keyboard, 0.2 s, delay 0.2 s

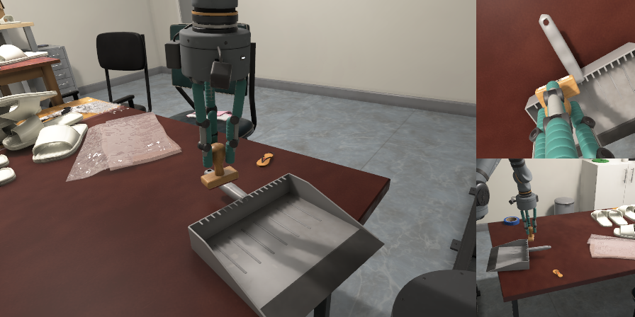R -54 241 480, -10 99 4, 64 3 77, 29. Base. Camera 387, -4 47 88, 100 8 0

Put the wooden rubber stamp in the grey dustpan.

> d18 f23 s31 x29
